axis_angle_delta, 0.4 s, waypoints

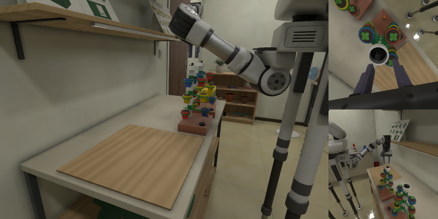R 588 -265 414, 0 0 -100, -87 50 0, 38. Base. Camera 329 758 434, 37 -88 -30, -92 -39 1

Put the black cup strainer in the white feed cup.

position: -4.0 8.8 1.4; rotation: 0.27 0.41 -0.87 0.5
base: 0.1 0.1 0.0
